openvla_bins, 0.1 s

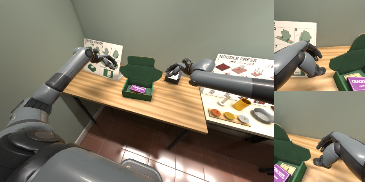R 218 -121 635, -62 39 68, 26 -72 64, 32, tips 17 23 124, 26 71 125, 6 71 124, -13 40 67. L -171 -185 688, 63 59 51, -16 74 -65, 32, tips 17 -22 123, 26 -71 125, 6 -71 124, -13 -40 67. Head 18 47. Camera 1352, 0 -68 -73

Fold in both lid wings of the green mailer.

116 126 132 124 124 124 71 128 131 128 128 125 128 128 125 129 128 128 128 141 130 128 124 130 130 73 128 126 128 128 131 128 128 131 128 128 128 128 128 128
